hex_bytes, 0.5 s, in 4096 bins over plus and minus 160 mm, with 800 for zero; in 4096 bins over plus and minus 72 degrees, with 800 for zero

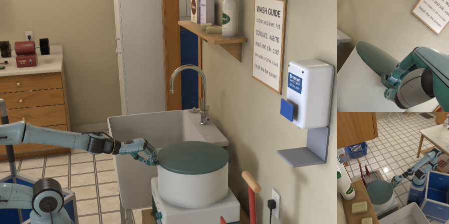R -105 833 1718, 56 82 12, 80 -57 17, 1, tips 18 46 147, 25 64 148, 5 65 149, -15 69 144, -33 62 130. Camera 1210, -1 33 94, 100 3 0

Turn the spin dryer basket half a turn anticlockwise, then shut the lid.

7F99FF5AE7CD80C802FFF800800800800800800800800800800800800800800800
